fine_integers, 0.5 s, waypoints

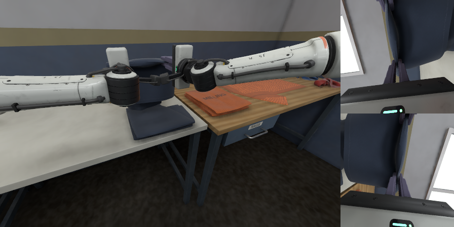R 714 -73 285, 96 29 0, 0 0 100, 9. L 671 96 284, 98 21 0, 0 0 -100, 9. Base. Head -9 32. Camera 159 -13 375, 84 -13 -52, -15 -99 0
71395,-7291,28534,10561,14192,14208,904,67058,9639,28353,-13009,10537,-10580,936,0,0,0,-1488,5514

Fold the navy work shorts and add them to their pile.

76677,-7494,28122,10541,14157,14224,502,71736,9398,27994,-13068,10252,-10317,539,-12,5,4,-1501,5517
